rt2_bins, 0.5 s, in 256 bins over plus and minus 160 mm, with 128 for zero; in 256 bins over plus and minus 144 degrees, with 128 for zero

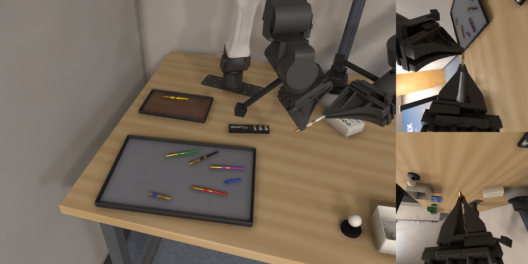R 332 -40 923, -23 52 -82, -80 -58 -14, 5. L 291 9 946, 72 -53 -45, -35 28 -90, 5. Camera 958 11 1398, -69 -33 -64, -43 90 0

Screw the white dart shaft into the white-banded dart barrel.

0 129 128 128 128 128 128 252 128 129 127 128 128 128 255
